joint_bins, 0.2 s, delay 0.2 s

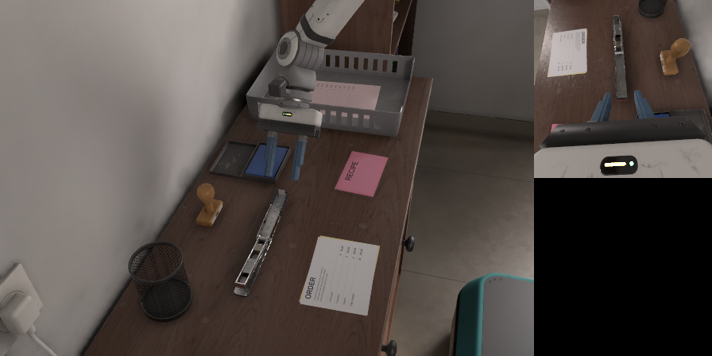R joints -7 55 90 58 47 -128, 651 211 59, 0 63 -78, 100 0 0, 40. Torso joints 541. Camera 388 949 698, 29 -71 -64, -95 -31 -7

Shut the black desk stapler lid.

128 128 128 128 128 128 94 128
